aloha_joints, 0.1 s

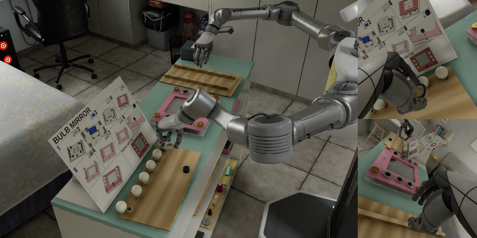R joints 71 68 -62 90 122 -55 -44, 695 -250 948, 6 16 -98, 30 94 17, 36, tips 14 25 134, 26 77 136, 6 76 135, -11 44 71. L joints 81 84 -94 125 49 -58 86, 630 348 916, 0 0 -100, -98 -18 0, 19, tips 15 -26 134, 16 -75 136, 7 -47 73, -11 -45 65. Torso joints 632. Base. Camera 242 1255 1740, 29 -76 -59, -93 -36 -1
[1.410, 1.460, -1.633, 2.173, 0.849, -1.019, 1.499, 0.18, 0.015, -0.026, 0.134, 0.016, -0.075, 0.136, 0.007, -0.047, 0.073, -0.011, -0.045, 0.065, 1.239, 1.183, -1.079, 1.579, 2.128, -0.963, -0.771, 0.35, 0.014, 0.025, 0.134, 0.026, 0.077, 0.136, 0.006, 0.076, 0.135, -0.011, 0.044, 0.071, 0.632, 0.000, 0.000, 0.000]

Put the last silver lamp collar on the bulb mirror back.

[1.459, 1.451, -1.609, 2.193, 0.929, -0.968, 1.342, 0.04, 0.015, -0.032, 0.133, 0.017, -0.068, 0.135, 0.007, -0.047, 0.073, -0.011, -0.045, 0.065, 1.239, 1.183, -1.079, 1.579, 2.128, -0.963, -0.771, 0.35, 0.014, 0.024, 0.134, 0.026, 0.077, 0.136, 0.006, 0.077, 0.136, -0.011, 0.044, 0.071, 0.632, 0.000, 0.000, 0.000]
